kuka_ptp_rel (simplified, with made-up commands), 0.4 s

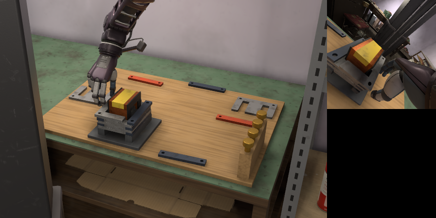R joints 49 39 -96 56 110 -71 -141, 352 -246 81, 0 0 -100, -84 54 0, 45, tips 13 11 104, 19 68 105, 5 69 105, -8 34 55, -18 33 50. Torso joints 908. Base. Camera -756 -202 700, 85 -15 -51, -17 -98 1

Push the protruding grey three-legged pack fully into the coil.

PTP_REL {A1 -0.25, A2 1.04, A3 0.20, A4 0.88, A5 -0.21, A6 0.10, A7 -0.19}
GRIP(45.7)
